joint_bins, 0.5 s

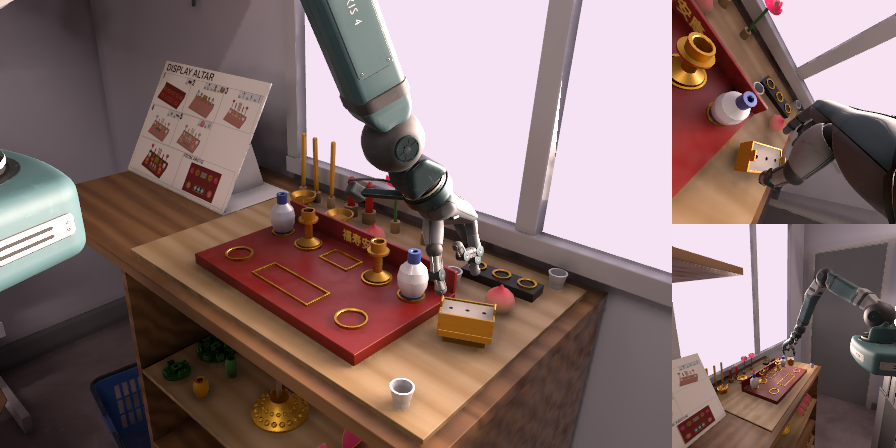R joints 39 50 105 -13 -28, 508 -367 104, -13 -26 -96, 96 -29 -5, 46, tips 15 5 125, 15 89 126, 6 44 74. Torso joints 828. Base. Camera -196 -553 509, 80 43 -42, 48 -88 1

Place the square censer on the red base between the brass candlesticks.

133 136 122 126 113 123 128 128 128 128 128 128 128 128 128 128 128 128 128
